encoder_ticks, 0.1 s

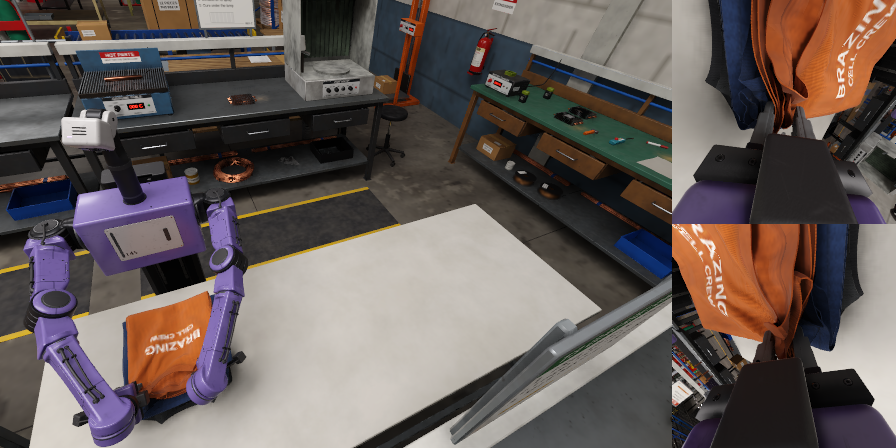R joints 93 0 55 31 12 -140 -9, 541 -99 908, -60 0 -80, 80 0 -60, 28. L joints 91 1 61 31 77 142 62, 541 102 908, -60 0 -80, -80 0 60, 28. Torso joints 730. Base. Camera 1061 200 1909, -65 36 -67, 43 90 7
3104,2043,2674,2397,2190,454,1940,28,3088,2062,2746,2404,2924,3666,2755,28,730,0,0,2048

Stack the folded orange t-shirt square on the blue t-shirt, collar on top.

3114,2047,2675,2405,2169,477,1924,28,3095,2068,2757,2416,2924,3645,2777,28,730,0,0,2048
